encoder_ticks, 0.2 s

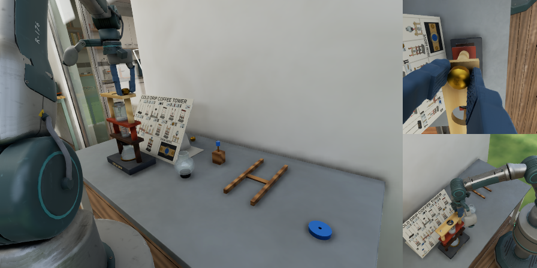R joints -38 24 82 0 74 -21, 485 351 332, 0 0 -100, -85 53 0, 29. Torso joints 84. Base. Camera -23 -320 423, 79 51 -34, 52 -85 -7
1621,2318,2980,2050,2891,1811,29,84,0,0,2048

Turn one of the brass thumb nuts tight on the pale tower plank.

1620,2327,2965,2047,2892,2120,20,84,0,0,2048
